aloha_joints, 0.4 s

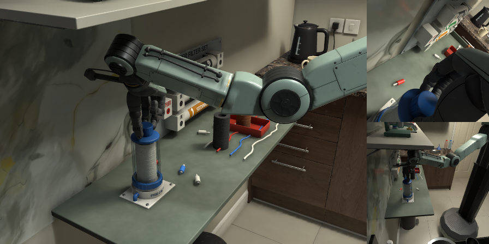R joints 0 55 53 -39 -109 85, 773 -130 209, 0 0 -100, -14 -99 0, 41, tips 20 25 149, 32 85 150, 8 85 150, -14 52 68. Torso joints 759. Camera 511 745 646, 16 -89 -42, -98 -17 0
[0.007, 0.956, 0.928, -0.682, -1.898, 1.482, 0.36, 0.020, 0.025, 0.149, 0.032, 0.085, 0.150, 0.008, 0.085, 0.150, -0.014, 0.052, 0.068, 0.759]

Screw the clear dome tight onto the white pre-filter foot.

[0.036, 0.773, 1.296, -0.591, -1.739, 0.949, 0.45, 0.020, 0.021, 0.149, 0.030, 0.091, 0.150, 0.008, 0.091, 0.150, -0.013, 0.050, 0.078, 0.759]
